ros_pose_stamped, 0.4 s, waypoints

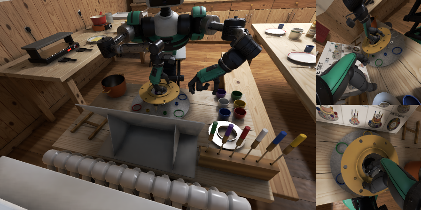R 500 8 808, -41 42 -81, 57 -58 -58, 29, tips 15 25 125, 24 69 125, 6 68 125, -10 41 65, -22 39 59. L 652 182 884, -1 0 -100, 18 98 0, 70, tips 15 -4 125, 24 -89 125, 6 -89 125, -10 -40 66, -22 -39 60. Base. Camera 1156 61 1261, -73 -12 -67, -9 99 -7
right_pose: {position: {x: 0.4996, y: 0.0080, z: 0.8077}, orientation: {x: -0.882, y: -0.359, z: 0.115, w: 0.282}}
right_gripper: {position: 0.0286}
right_thumb: {thumb_x: 0.0149, thumb_y: 0.0249, thumb_z: 0.1246}
right_index: {index_x: 0.0236, index_y: 0.0687, index_z: 0.1254}
right_middle: {middle_x: 0.0061, middle_y: 0.0682, middle_z: 0.1250}
right_ring: {ring_x: -0.0099, ring_y: 0.0411, ring_z: 0.0649}
right_little: {little_x: -0.0216, little_y: 0.0390, little_z: 0.0590}
left_pose: {position: {x: 0.6516, y: 0.1823, z: 0.8840}, orientation: {x: -0.088, y: -0.996, z: -0.002, w: 0.003}}
left_gripper: {position: 0.0701}
left_thumb: {thumb_x: 0.0151, thumb_y: -0.0040, thumb_z: 0.1245}
left_index: {index_x: 0.0240, index_y: -0.0888, index_z: 0.1255}
left_middle: {middle_x: 0.0064, middle_y: -0.0895, middle_z: 0.1253}
left_ring: {ring_x: -0.0099, ring_y: -0.0404, ring_z: 0.0658}
left_little: {little_x: -0.0217, little_y: -0.0388, little_z: 0.0595}
base: {forward: 0.0000, left: 0.0000, turn_left: 0.000}

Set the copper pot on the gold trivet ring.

right_pose: {position: {x: 0.4887, y: 0.0125, z: 0.8743}, orientation: {x: -0.882, y: -0.359, z: 0.114, w: 0.282}}
right_gripper: {position: 0.0281}
right_thumb: {thumb_x: 0.0153, thumb_y: 0.0265, thumb_z: 0.1239}
right_index: {index_x: 0.0236, index_y: 0.0685, index_z: 0.1254}
right_middle: {middle_x: 0.0063, middle_y: 0.0683, middle_z: 0.1254}
right_ring: {ring_x: -0.0099, ring_y: 0.0401, ring_z: 0.0659}
right_little: {little_x: -0.0214, little_y: 0.0391, little_z: 0.0591}
left_pose: {position: {x: 0.6516, y: 0.1824, z: 0.8842}, orientation: {x: -0.088, y: -0.996, z: -0.002, w: 0.003}}
left_gripper: {position: 0.0703}
left_thumb: {thumb_x: 0.0152, thumb_y: -0.0035, thumb_z: 0.1245}
left_index: {index_x: 0.0240, index_y: -0.0890, index_z: 0.1255}
left_middle: {middle_x: 0.0063, middle_y: -0.0896, middle_z: 0.1253}
left_ring: {ring_x: -0.0100, ring_y: -0.0404, ring_z: 0.0658}
left_little: {little_x: -0.0215, little_y: -0.0387, little_z: 0.0595}
